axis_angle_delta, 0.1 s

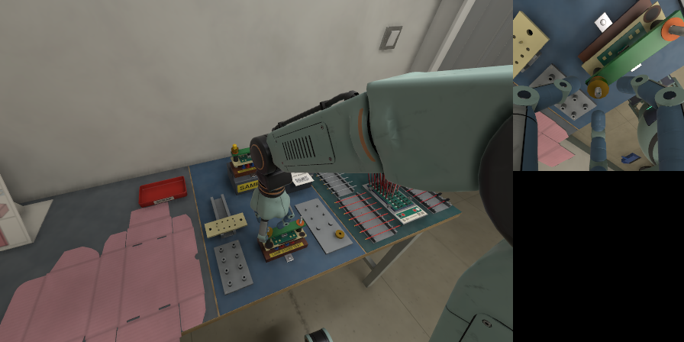R 349 42 127, 1 0 -100, -94 -35 -1, 46, tips 0 -31 147, 27 16 147, -26 15 147. Base. Camera 61 181 611, 70 -26 -66, -34 -94 0

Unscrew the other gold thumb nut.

position: 0.0 0.0 -0.7; rotation: 0.00 0.00 -1.00 0.8; gripper: 3.7; thumb: 0.0 0.5 0.0; index: -0.4 -0.3 0.0; middle: 0.5 -0.2 0.0
base: 0.0 0.0 0.0
